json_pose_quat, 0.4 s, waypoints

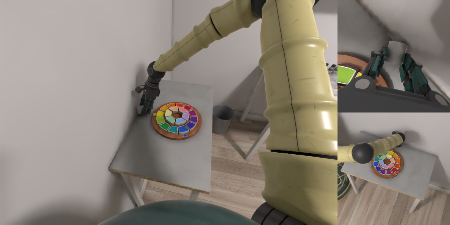R 758 -86 40, 0 34 -94, 100 -1 0, 43. Base. Camera 129 -25 608, 68 -22 -70, -30 -95 0
{"arm": {"position": [0.758, -0.086, 0.040], "rotation": [0.122, -0.700, -0.693, -0.122], "gripper": 0.043}, "base": [0.000, 0.000, 0.000]}

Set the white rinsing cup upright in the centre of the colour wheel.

{"arm": {"position": [0.774, -0.137, 0.061], "rotation": [0.123, -0.698, -0.695, -0.121], "gripper": 0.034}}
